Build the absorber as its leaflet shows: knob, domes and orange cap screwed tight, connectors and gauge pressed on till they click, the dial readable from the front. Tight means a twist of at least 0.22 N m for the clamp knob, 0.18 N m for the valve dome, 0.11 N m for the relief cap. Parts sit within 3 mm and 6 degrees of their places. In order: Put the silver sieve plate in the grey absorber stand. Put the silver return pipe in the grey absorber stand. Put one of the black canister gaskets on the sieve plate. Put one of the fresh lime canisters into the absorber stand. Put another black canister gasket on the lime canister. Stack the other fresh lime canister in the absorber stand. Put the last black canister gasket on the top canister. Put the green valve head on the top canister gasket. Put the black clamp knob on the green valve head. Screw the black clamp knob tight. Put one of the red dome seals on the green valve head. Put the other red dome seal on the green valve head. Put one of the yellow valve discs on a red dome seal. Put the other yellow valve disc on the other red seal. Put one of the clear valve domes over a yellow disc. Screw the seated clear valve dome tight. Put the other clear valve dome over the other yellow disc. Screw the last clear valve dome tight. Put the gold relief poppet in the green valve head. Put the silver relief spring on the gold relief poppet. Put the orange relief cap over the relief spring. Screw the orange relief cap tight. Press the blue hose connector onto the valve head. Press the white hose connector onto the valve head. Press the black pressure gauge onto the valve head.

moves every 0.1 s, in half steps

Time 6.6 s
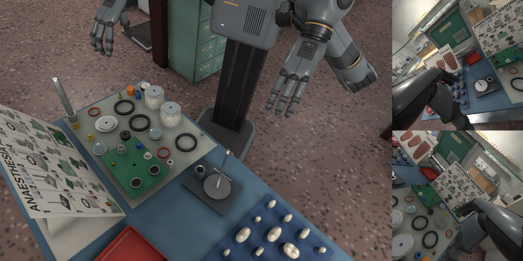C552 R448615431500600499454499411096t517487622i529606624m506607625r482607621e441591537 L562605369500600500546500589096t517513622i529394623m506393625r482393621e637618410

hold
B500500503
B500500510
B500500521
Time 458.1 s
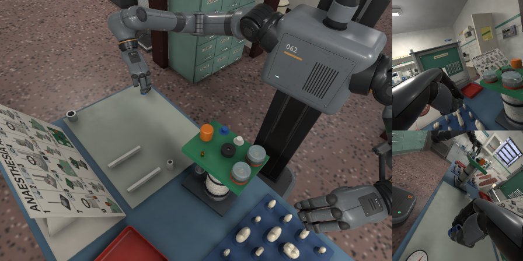C552 R467657428501600498546497411010t517532624i524557626m506560624r486542556e516634504 L566625303445582516578544546000t515462623i524451624m506450624r487449621e672655338

R565454432499510498500t502512497i499491497r500501500 Li500497500
R562454431499510498500t502513497m500495498 Li500497500
R562456431497510499500t502515496i499490497m500494498 Li500497500
R563456433498510501500m500494497 Li500497500
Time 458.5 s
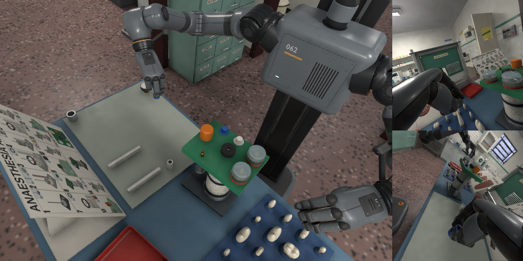C552 R481647413501600497540497408010t516532624i524557626m506560625r486543556e514633503 L566626303445582516578544546000t515462623i524451624m506450624r487449621e672655338

R563456433500508500500i499490496e474476488 Li500498500
R562454431499508498500
R562454431497510499500
R562456431497510499500 Li500497500
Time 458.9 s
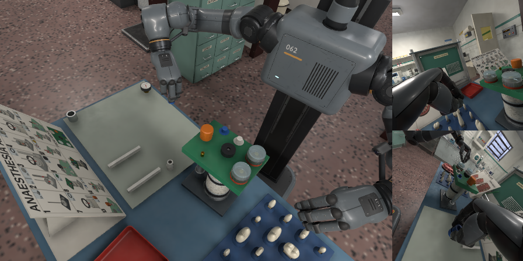C552 R495637397500600497533497406009t516532624i524557625m506559624r486543556e508627499 L566626303445582516578544546000t515462623i524451624m506450624r487449621e672656338

R563456433499508498500 Li500497500
R562454431497508499500 Li500497500
R564454430498510501500 Li500497500
R564454430498510501500 Li500497500
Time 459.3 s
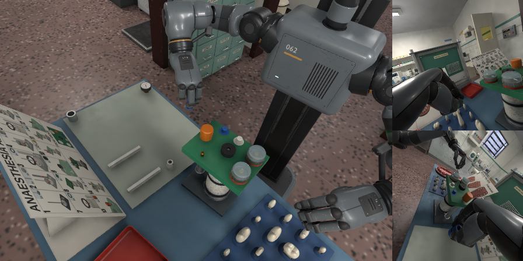C552 R507628384500600498527498404009t516532624i524557625m506559624r486543556e499614491 L566625303445582516578544546000t515462623i524451624m506450624r487449621e672656338

R562454431497510499500e464436437 Li500497500
R561454432497510499500e461478417 Li500497500
R562454429497510499500e460496397 Li500497500
R563456428497508499500 Li500497500
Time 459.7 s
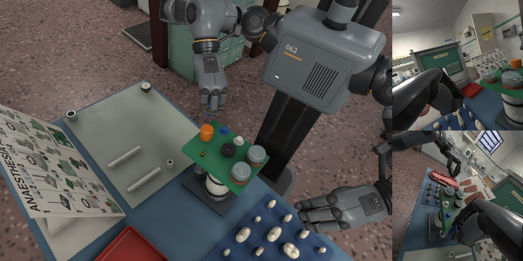C552 R522618367500600497519497402009t516532624i524557625m506559624r486543556e490606473 L566626303445582516578544546000t515462623i524451624m506450624r487449621e672656338

R555468439497508499500 Li500497500
R544488453498506501500 Li500497500
R525508473500504500500 Li500497500
R507520492t503514496m500496499 Li500497500
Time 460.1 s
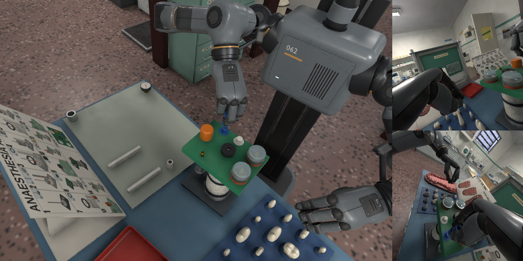C552 R530616358500600498515498401009t516532624i524557625m506559624r486543556e487606457 L566626303445582516578544546000t515462623i524451624m506450624r487449621e672656337

R500518500497500499500t502511497i499492497m500497499 Li500497500
R498508501 Li500497500
Li500498500
hold
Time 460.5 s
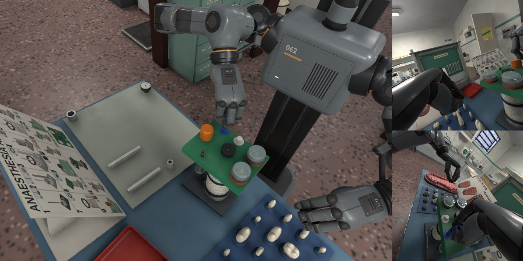C552 R530618359500600497515497401010t516532624i524557625m506559624r486543556e487607458 L566625303445582516578544546000t515462623i524451624m506450624r487449621e672656337

hold
Li500497500
Li500497500
Li500497500
Li500497500
R502504499 Li500497500
R501510497503500501500 Li500497500
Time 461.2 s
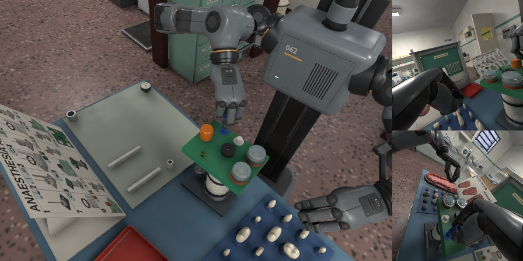C552 R530618359500600497515497401010t516532624i524557625m506559624r486543556e487607458 L566625303445582516578544546000t515462623i524451624m506450624r487449621e672656337

R499514498 Li500497500
R500514500500500500500 Li500497500
Li500497500
R501504502 Li500497500
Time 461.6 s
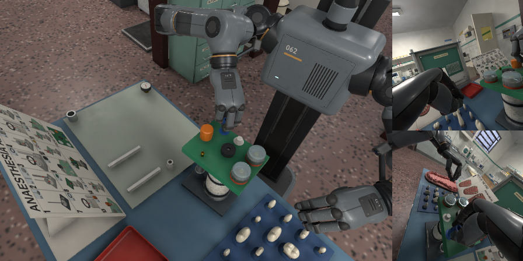C552 R530621358500600497515497401010t516532624i524557625m506559624r486543556e487608458 L566626303445582516578544546000t515462623i524451624m506450624r487449621e672656337

R500502500 Li500497500
Rt503512497 Li500497500
Li500497500
Li500497500
Rt502512497 Li500497500
R500504500t503518494i499489496m500494497 Li500498500
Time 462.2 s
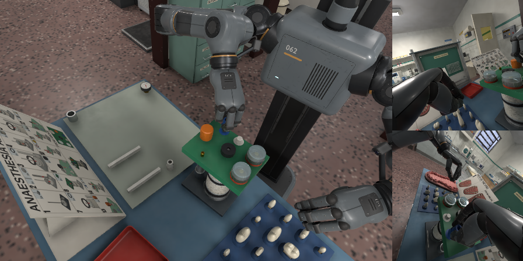C552 R530621358500600497515497401010t517532624i524557625m506559624r486543556e487608458 L566625303445582516578544546000t515462623i524451624m506450624r487449621e672656337

R500508500t503522492i499487495m500492497
R501512502t504524491i499486495m500491496
R500514500t504526490i499484494m500490496 Li500497500
R500514500t505528488i499482493m500488495 Li500497500
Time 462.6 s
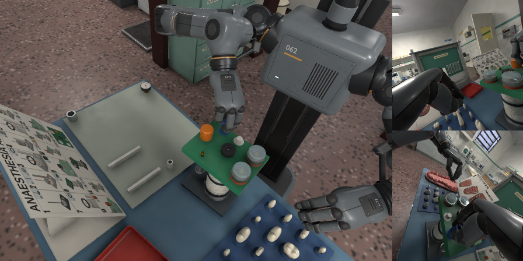C552 R530622358500600497515497401008t516533624i524557625m506559624r486543556e487609458 L566625303445582516578544546000t515462623i524451624m506450624r487449621e672656337

R500516500t505529488 Li500497500
R498518501 Li500497500
R498520501 Li500497500
R500518500 Li500497500
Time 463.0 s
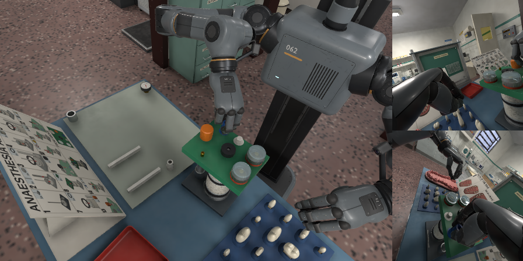C552 R530624358500600496515497401008t516533624i524557625m506559624r486543556e487609459 L566625303445582516577544546000t515462623i524451624m506450624r487449621e672656337

Li500497500
R500510500 Li500497500
R500504500 Li500497500
R500500500 Li500497500
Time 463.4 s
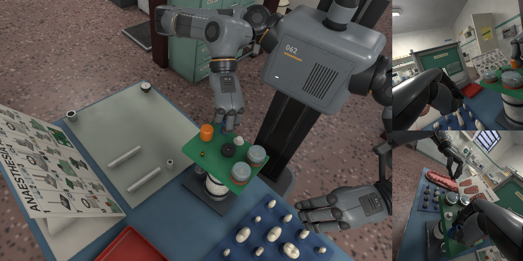C552 R530623358500600497515497401008t516533624i524557625m506559624r486543556e487609459 L566626303445582516578544546000t515462623i524451624m506450624r487449621e672656337

R500494500 Li500497500
R500494500 Li500497500
R500494500t504526490i499483493m500489495 Li500497500
Rt505528488i499482492 Li500497500
Rt505529488m500488494 Li500497500
Li500498500
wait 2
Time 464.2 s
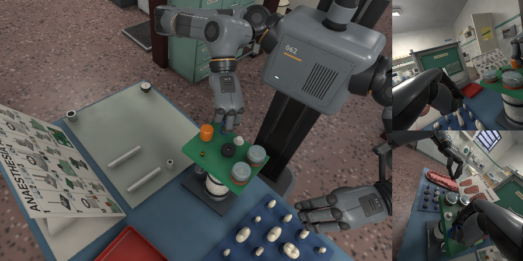C552 R530623358500600497515497401008t516533624i524557625m506559624r486543556e487609459 L566625303445582516578544546000t515462623i524451624m506450624r487449621e672656337

R501500502t503519493i499488495m500492496 Li500497500
R501504502t501505499i500497499m500498499 Li500497500
Rt500499500i500501500m500501500 Li500497500
Rt500499500i500501500m500502500 Li500497500
Rt500498500i500502500m500502500 Li500497500
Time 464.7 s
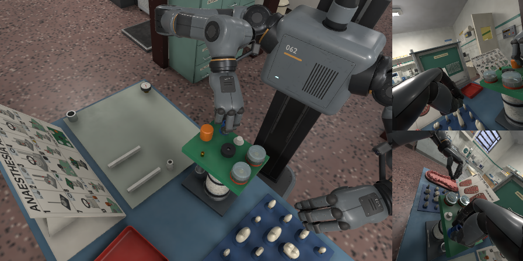C552 R530623358500600497515497401012t516531624i525559626m506560624r486543556e487609459 L566625303445582516578544546000t515462623i524451624m506450624r487449621e672656337

Rt500498500i500502500m500503500 Li500497500
Rt500494500i501510500m500507500r500499502 Li500497500
Rt501491500i501513499m500513500r500499505 Li500497500
Rt501493500i501510499m500510500r500499505 Li500497500
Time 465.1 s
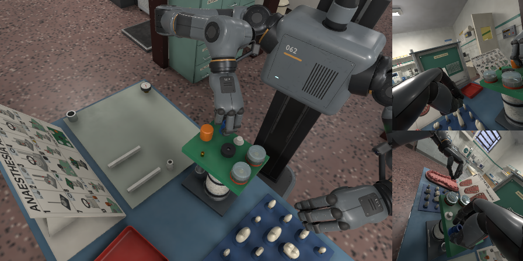C552 R530624358500600497515497401020t516528624i525564626m506565624r486543557e487609459 L566626303445582516578544546000t515462623i524451624m506450624r487449621e672656337

Ri500504499m500503500r500499505 Li500497500
Rr500499505 Li500497500
R500498500t500500499r500499504 Li500497500
R500488500r500499503 Li500497500
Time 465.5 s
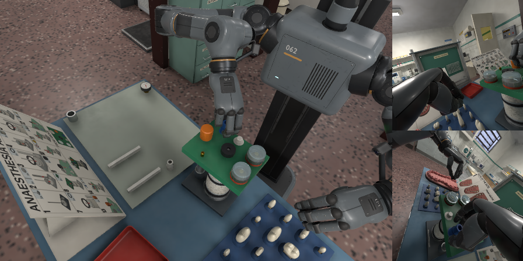C552 R530624358500600497515497401032t517522624i526571624m506571624r487541564e487609459 L566625303445582516578544546000t515462623i524451624m506450624r487449621e672656337

R497474499t500498500i500502500m500502500r500499502 Li500497500
R488456499500496500500 Li500497500
R474448497500488500500 Li500498500
R445466497500478500500
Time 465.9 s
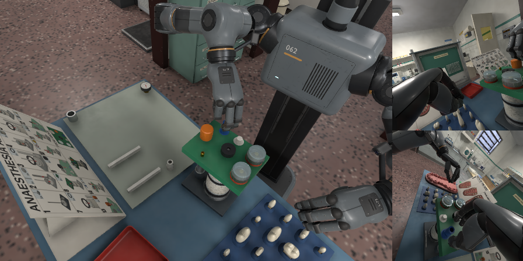C552 R527615358500600497519497402035t517521624i526573625m506573624r487540567e487606457 L566625303445582516577544546000t515462623i524451624m506450624r487449621e672656337

R420488496500468500500
R409500494500464500500 Li500497500
R409504494500464500500 Li500497500
R414514496500462500500 Li500497500
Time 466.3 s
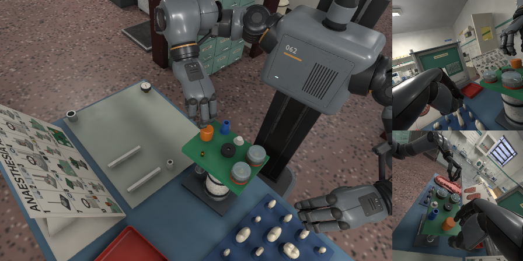C552 R509614357501600497543497410036t517521624i526573625m506573624r487540567e487609457 L566625303445582516578544546000t515462623i524451624m506450624r487449621e672656337

R420528496500462500500 Li500497500
R429548494500464500500 Li500497500
R437564497501466502500 Li500497500
R453584498501474502500 Li500497500
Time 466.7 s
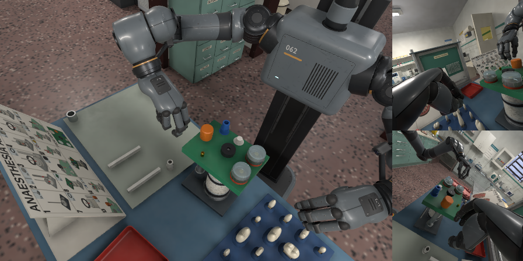C552 R493624356503600498566497425036t517521624i526573625m506573624r487540567e487614452 L566625303445582516578544546000t515462623i524451624m506450624r487449621e672656337

R473596499500484500500 Li500497500
R489604501 Li500497500
R496604502e509534520 Li500497500
R502598499 Li500497500
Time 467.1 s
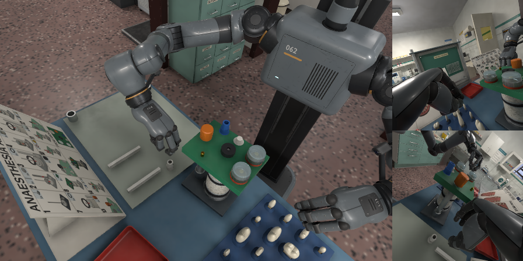C552 R489646356503600498572497430036t517521624i526573625m506573624r487540567e489623454 L566625303445582516578544546000t515462623i524451624m506450624r487449621e672656338

R502586499 Li500497500
R501564502 Li500497500
R500538500 Li500497500
R500516500 Li500497500
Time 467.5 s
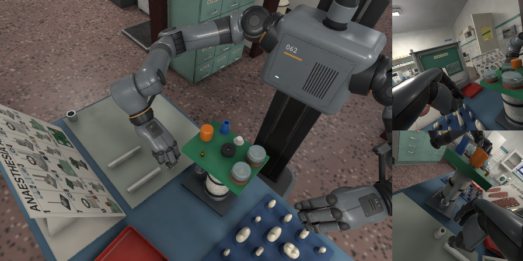C552 R489660356503600498572497430036t517521624i526573625m506573624r487540567e491628456 L566626303445582516578544546000t515462623i524451624m506450624r487449621e672656338

Li500498500
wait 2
Li500497500
Li500497500
Li500497500
Li500497500
R503502501 Li500497500
R504508505 Li500497500
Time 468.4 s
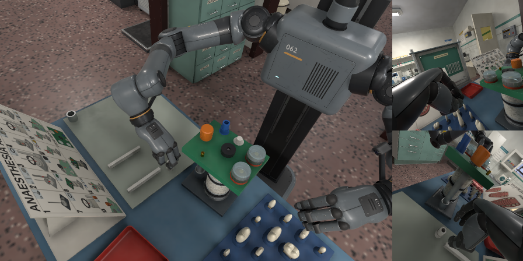C552 R489661356503600498571497430036t517521624i526573625m506573624r487540567e491628456 L566625303445582516578544546000t515462623i524451624m506450624r487449621e672656338

R509514509 Li500497500
R514526516 Li500497500
R517540518 Li500497500
R510544513 Li500497500
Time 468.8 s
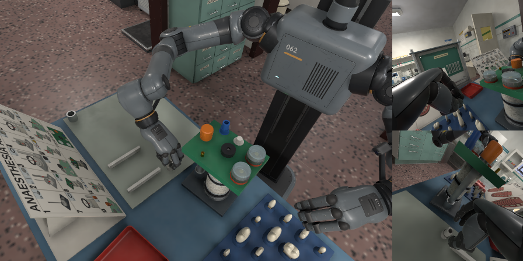C552 R492667359503600498571497430036t517521624i526573625m506573624r487540567e492630460 L566625303445582516578544546000t515462623i524451624m506450624r487449621e672656338

R504540505 Li500497500
R500530500 Li500497500
R500522500 Li500497500
Li500497500
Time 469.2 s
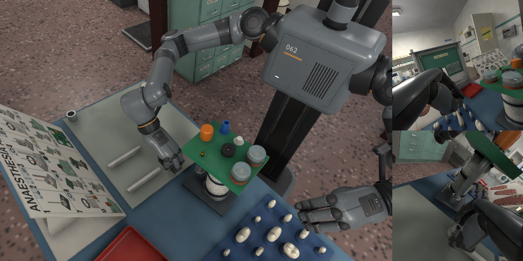C552 R493673360503600498571497430036t517521624i526573625m506573624r487540567e493633461 L566626303445582516578544546000t515462623i524451624m506450624r487449621e672656338

Li500497500
R500500500t500504500i500498500m500497500 Li500498500
Rt500506500i500496500m500495500
Rt500506500i500496500
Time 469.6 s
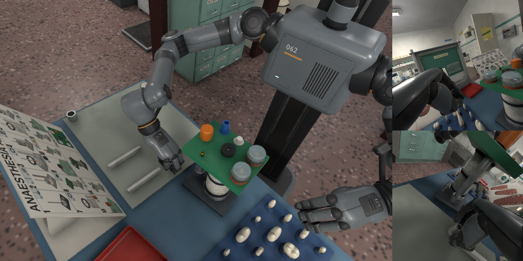C552 R493674360503600498572497430031t517523624i526571625m506570624r487540567e493633461 L566625303445582516578544546000t515462623i524451624m506450624r487449621e672656338

Rt500505500i500496500m500495500 Li500497500
Rt500504500i500496500m500495500 Li500497500
Rt500504500i500496500m500495500 Li500497500
Rt500504500i500496500m500495500 Li500497500
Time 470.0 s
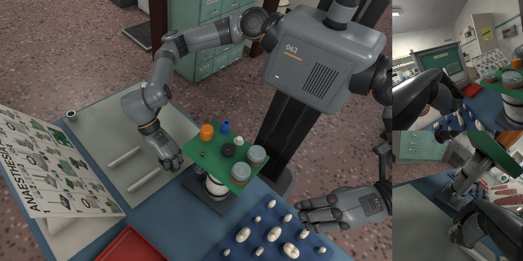C552 R493674360503600498572497430020t517529624i525566625m506564624r487540567e493633461 L566625303445582516578544546000t515462623i524451624m506450624r487449621e672656338

Rt500505500i500495500m500495500 Li500497500
Rt500505500i500495500m500495500 Li500497500
Rt500503500i500495500m500498500 Li500497500
Rt500500499i500495500m500500499 Li500497500
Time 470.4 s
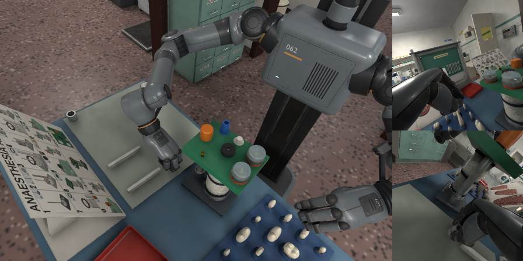C552 R493674360503600498572497430012t517532624i525561625m506561625r487540567e493633461 L566625303445582516578544546000t515462623i524451624m506450624r487449621e672656338

Rt500503499i500499500m500498499 Li500497500
Rt500508498i500498499m500496499r500500499 Li500497500
Rt501513496i500497498m500494498r500500497 Li500497500
R500498500t501512497 Li500497500
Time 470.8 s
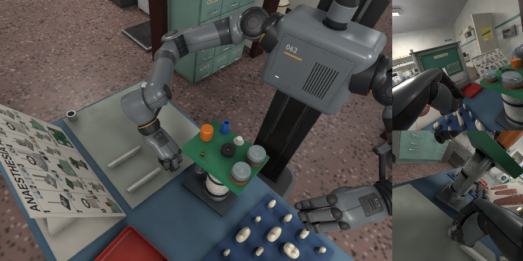C552 R493674360503600498572497430010t517534623i525560624m506561625r487540565e493633461 L566625303445582516578544546000t515462623i524451624m506450624r487449621e672656338

R500492500r500500497 Li500497500
R500482500i500496499r500500497 Li500497500
R500468500i500495499m500493497r500500497 Li500497500
R500458500r500500497 Li500498500
